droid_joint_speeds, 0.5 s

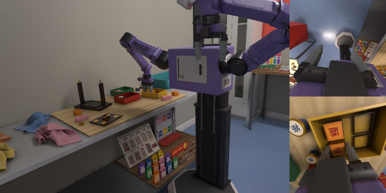R joints 143 49 -100 123 89 -53 17, -66 -562 50, 0 0 -100, -16 99 0, 51. L joints 159 59 62 114 4 -135 104, 350 240 409, 0 0 -100, 0 -100 0, 94. Torso joints 732. Base. Camera 1107 664 510, -65 -71 -28, -72 69 -8

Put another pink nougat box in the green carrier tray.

[-0.10, -0.27, -0.01, 0.12, -0.10, -0.15, 0.13, 0.46, 0.00, 0.00, 0.00, 0.00, 0.00, 0.00, 0.00, 0.00, 0.000, 0.000, 0.000, 0.000]
